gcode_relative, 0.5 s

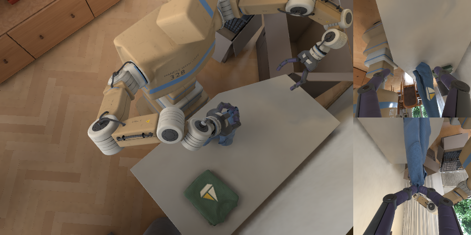R 413 -64 1181, 8 76 -64, -99 11 0, 0, tips 0 4 144, 0 20 145. L 423 324 946, -8 -56 -83, 94 -31 12, 97, tips 0 57 146, 0 -57 147. Base. Camera 464 -358 1941, -22 17 -96, 65 76 -2

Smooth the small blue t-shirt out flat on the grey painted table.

T1 G91 G1 X3.6 Y16.3 Z68.7 A3.7 B-0.6 C0.2 S0.0
T2 G91 G1 X-0.3 Y-0.1 Z-0.2 A0.0 B0.0 C0.0 S97.1
